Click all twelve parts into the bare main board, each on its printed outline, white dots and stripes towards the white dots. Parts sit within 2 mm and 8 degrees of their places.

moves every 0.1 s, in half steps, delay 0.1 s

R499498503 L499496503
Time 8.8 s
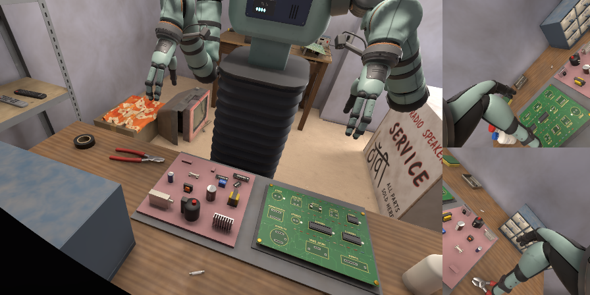C539 R472565386500600500468500405080t513490603i518589604m503590605e496575453 L575556352500600500532500595081t513510603i518411604m503410605e637556396

R499496503
Re504504494
R499498503
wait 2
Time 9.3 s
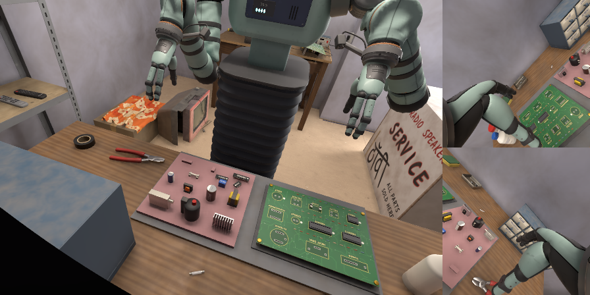C539 R472565386500600500468500405080t513490603i518589604m503590605e496575452 L575556352500600500532500595081t513510603i518411604m503410605e637556395

hold
hold
Li499500500m500504500
Li498500500m500524497
Li496500500m501545480
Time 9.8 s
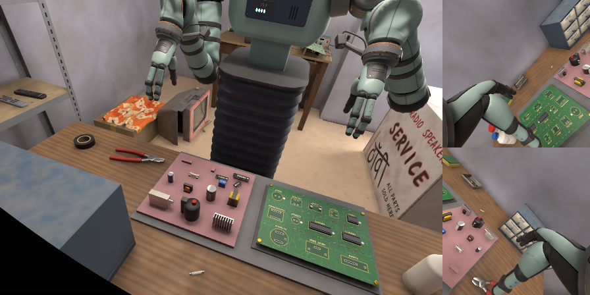C539 R472565386500600500468500405080t513490603i518589604m503590605e496575452 L575556352500600500532500595081t513510603i517411604m503414605e637556395

Li496500500m501544466
Lm501526463
Lm500509480
Lm501502493
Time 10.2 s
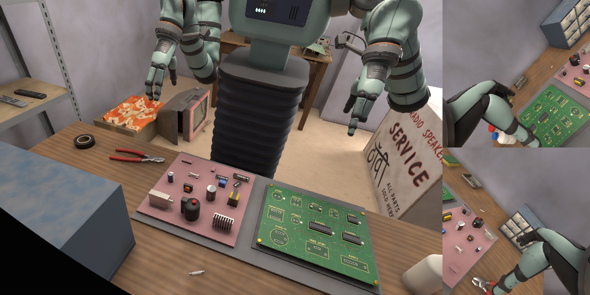C539 R472565386500600500468500405080t513490603i518589604m503590605e496575452 L575556352500600500532500595060t513511603i513412604m505463567e637557395

Lm500501496
L499498503t500498501i500502501
R496496504500498500500 L497498504500502500500t500493501i500508501m500500497
R487492506500494500500e487502493 L493500504500506500500t500488501i500512501
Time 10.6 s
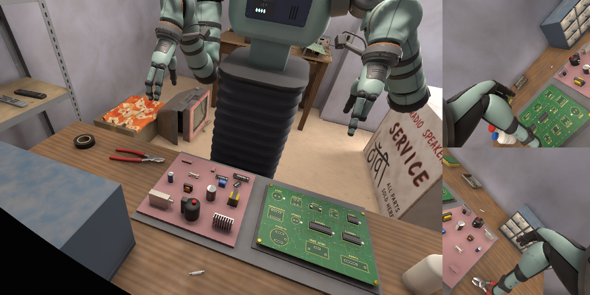C539 R472565386500600500469500405080t513490603i518589604m503590605e496575452 L575556352500600500532500595056t513509604i513416605m505464563e637557395

R469484513500486500500e465502488 L480504505500516500500t500488501i500512500
R445476520500476500500e444496486 L468512507500526500500i500511500
R419466529499466498500e403488493 L452520511500538500500t500495499i500511500
R394460539500456500500e336478526 L438530515500548500500t500497498i500511500
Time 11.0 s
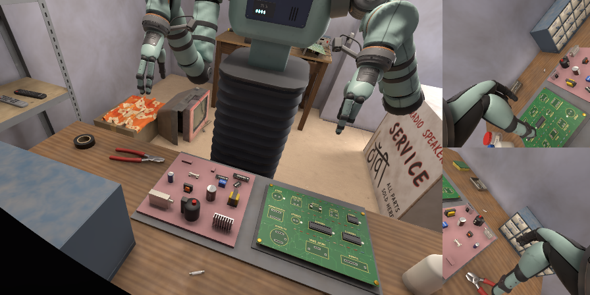C539 R461560390500600500486500401080t513490603i518589604m503590605e483574450 L569559353500600501550499587036t513496605i513431606m505463562e633560396

R382460545500452500500e303458562 L430542517498552501500t500493499i500505500
R376460548499450498500e320438578 L427550519498554501500t500491500i500504500
R377466550499450498500e358428578 L427560519498556501500t500498500
R379474549499450498500e389424573 L429568515500556500500t500495500i500509499m500500499
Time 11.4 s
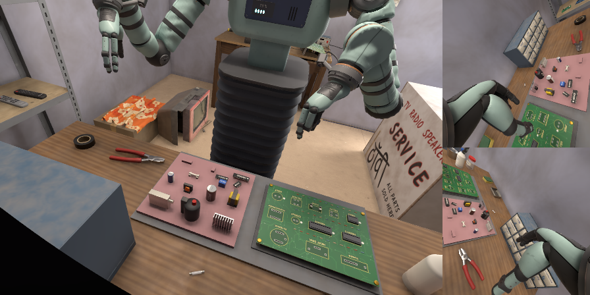C539 R437553398499600500519500402080t513490603i518589604m503590605e452566461 L555569356500600500577500564026t513489605i513438606m505463562e627565399

R382484545500450500500e417426553 L433576513500554500500t500499500i499500500m501500500
R386490541498452501500e435426535 L431580514501554502500t500495500m500500501
R402496536498458501500e448434521 L431582514501556502500t500496500m500500501
R421498530501464502500e460438513 L431580514498556501500i500499500
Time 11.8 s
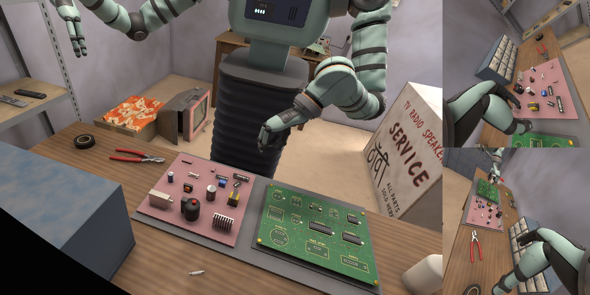C539 R409550408501600499556499417080t513490603i518589604m503590605e429546474 L537588359501600500598499522021t513485605i512439606m505464563e616569401

R450498520501476502500e472454507 L429578515498554501500
R473494513499488503500e485472505 L431572514499554503500
R490496507499494503500e491486504 L440566514501550502500
R501496502501498502500e496490504 L448556512500546500500e440480474
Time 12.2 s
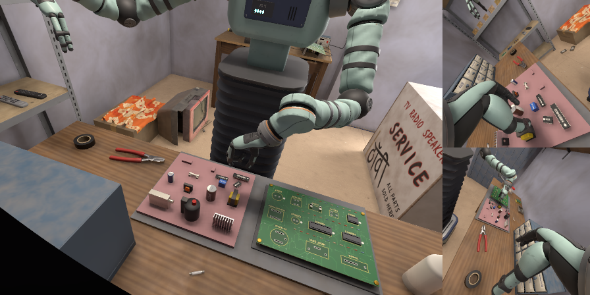C539 R401550411500600499566499425080t513490603i518589604m503590605e425539476 L521605362500600500598500482020t513483605i513439606m505464563e602568398

R504498500 L462546510498534501500e457476472
L478536504498522501500e473478478
R504496503 L492526502500512500500e486486485
L499516503e495492489
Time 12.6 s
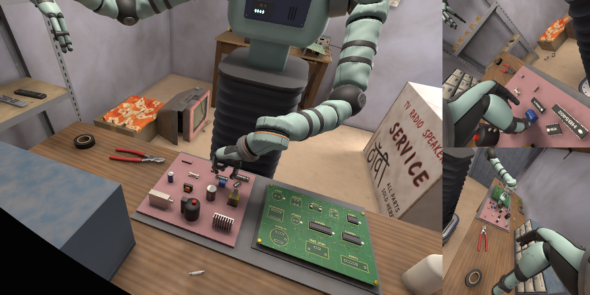C539 R401550411500600500566500425080t513490603i518589604m503590605e424538477 L515614363500600500593500463020t513483605i513439606m505464563e595563393

L503508501
hold
L503498501
hold
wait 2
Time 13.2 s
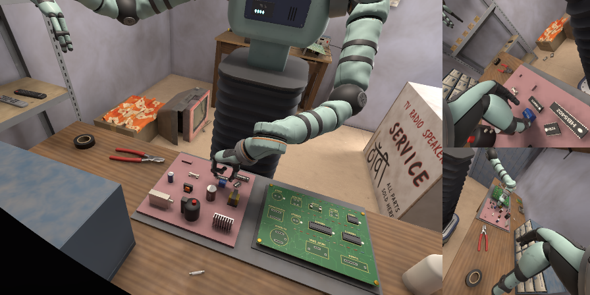C539 R401550411500600500566500425080t513490603i518589604m503590605e424538477 L515616363500600500593500463020t513483605i513439606m505464563e595563392

hold
R505494502 L505496502
R506494504 L505494502
hold
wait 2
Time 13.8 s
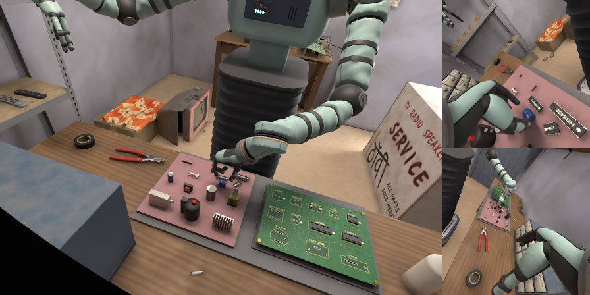C539 R401550411500600500566500425080t513490603i518589604m503590605e424538477 L516616363500600500593500463020t513483605i513439606m505464563e596563392

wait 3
L503500501498498501500
L503502501498496501500
L503508501501492502500
L503514501501492502500
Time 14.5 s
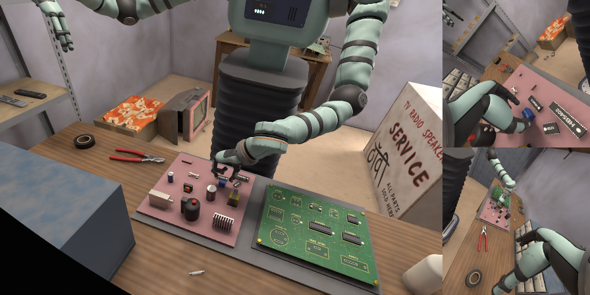C539 R401550411500600500566500425080t513490603i518589604m503590605e424538477 L516617363500600500594500467020t513483605i513439606m505464563e596564393

L503518501500494500500
L501518502
L501512502
hold
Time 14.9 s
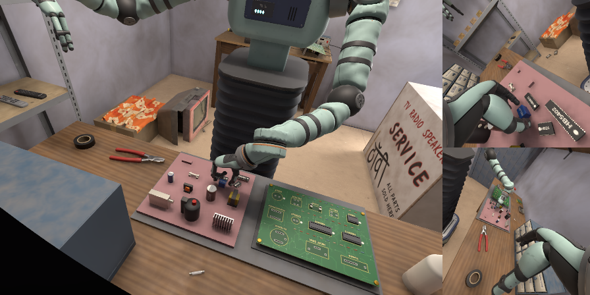C539 R401550411500600500566500425080t513490603i518589604m503590605e424538477 L515621363500600500595500469020t513483605i513439606m505464563e595565394

L503500501
L503498501
hold
hold
Lt499497500i500504500
